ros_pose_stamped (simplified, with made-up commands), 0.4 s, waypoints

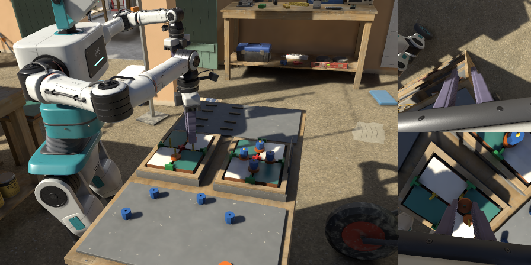R 465 -157 98, 0 -1 -100, 25 -97 1, 31. L 377 411 126, 0 0 -100, 60 80 0, 29. Camera 556 -1146 659, -6 87 -48, 100 4 -4
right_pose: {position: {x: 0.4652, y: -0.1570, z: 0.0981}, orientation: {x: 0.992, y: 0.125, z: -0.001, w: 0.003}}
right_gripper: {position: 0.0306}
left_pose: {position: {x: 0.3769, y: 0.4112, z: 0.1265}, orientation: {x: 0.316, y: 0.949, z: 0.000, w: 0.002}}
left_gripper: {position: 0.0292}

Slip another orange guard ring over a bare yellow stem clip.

right_pose: {position: {x: 0.4668, y: -0.1471, z: 0.0918}, orientation: {x: 0.992, y: 0.125, z: 0.000, w: 0.001}}
right_gripper: {position: 0.0004}
left_pose: {position: {x: 0.3768, y: 0.4112, z: 0.1262}, orientation: {x: 0.315, y: 0.949, z: 0.000, w: 0.001}}
